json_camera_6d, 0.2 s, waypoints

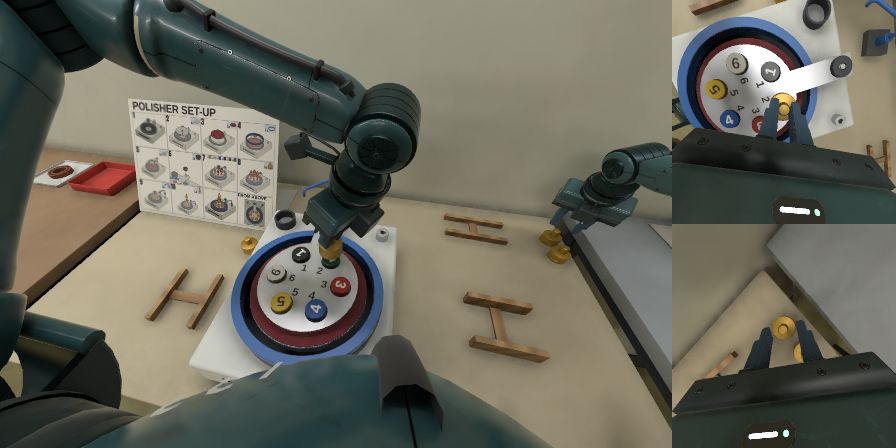R 555 0 592, 23 49 84, 73 48 -48, 34. L -8 19 396, -25 50 83, 67 -53 52, 15. Base. Head 12 45. Camera 1267, 0 -71 -71
{"right": {"position": [0.555, 0.000, 0.592], "rotation": [0.637, -0.730, 0.246, 0.735, 0.479, -0.480], "gripper": 0.034}, "left": {"position": [-0.008, 0.019, 0.396], "rotation": [-0.696, -0.687, 0.208, 0.674, -0.526, 0.518], "gripper": 0.015}, "base": [0.000, 0.000, 0.000], "head": [0.210, 0.785]}

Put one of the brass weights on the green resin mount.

{"right": {"position": [0.554, 0.007, 0.601], "rotation": [0.628, -0.737, 0.247, 0.742, 0.474, -0.474], "gripper": 0.034}, "left": {"position": [-0.008, 0.028, 0.403], "rotation": [-0.696, -0.688, 0.208, 0.675, -0.526, 0.518], "gripper": 0.000}, "base": [0.000, 0.000, 0.000], "head": [0.210, 0.785]}
